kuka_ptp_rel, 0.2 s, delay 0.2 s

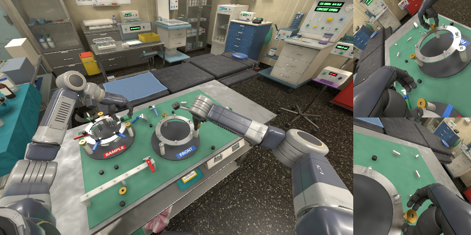R joints 20 75 -82 81 39 -84 74, 599 -72 106, 0 0 -100, 97 -25 0, 33, tips 15 23 124, 24 70 125, 6 71 126, -10 41 64, -22 39 57. L joints 48 66 -46 75 75 -92 -39, 562 282 179, 0 0 -100, -62 78 0, 40, tips 15 -19 124, 24 -74 125, 6 -74 125, -10 -40 66, -22 -39 60. Torso joints 589. Base. Camera 117 6 605, 73 4 -68, 6 -100 0

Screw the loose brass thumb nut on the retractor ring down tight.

R: PTP_REL {A1 5.37, A2 -0.44, A3 -0.21, A4 2.21, A5 4.94, A6 9.64, A7 -15.68}
R: GRIP(29.7)
R: SET_thumb({thumb_x 0.1, thumb_y 2.4, thumb_z 0.0})
R: SET_index({index_x 0.0, index_y -1.7, index_z 0.0})
R: SET_middle({middle_x 0.9, middle_y -3.8, middle_z -0.5})
R: SET_ring({ring_x 0.0, ring_y -1.1, ring_z 0.4})
R: SET_little({little_x -0.1, little_y 0.0, little_z 1.2})
L: PTP_REL {A1 -0.01, A2 0.03, A3 0.01, A4 0.04, A5 0.01, A6 -0.03, A7 0.07}
